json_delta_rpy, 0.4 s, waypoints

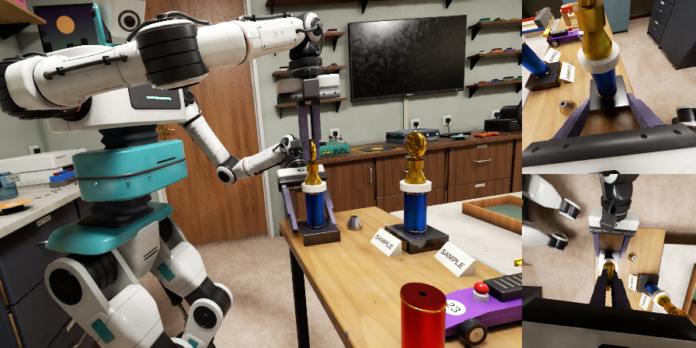R 521 -7 939, 0 0 -100, 95 31 0, 10. L 512 17 760, 26 -67 -69, -93 -36 0, 85. Camera 586 -629 1031, -28 94 -20, 96 27 -10

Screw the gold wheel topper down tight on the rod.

{"right": {"position": {"x": 0.0, "y": -0.1, "z": 0.0}, "rotation": {"roll": 0.0, "pitch": 0.2, "yaw": -0.9}, "grip": 0.39}, "left": {"position": {"x": -0.1, "y": -0.1, "z": 0.0}, "rotation": {"roll": 0.1, "pitch": 0.0, "yaw": 0.7}, "grip": 0.78}}
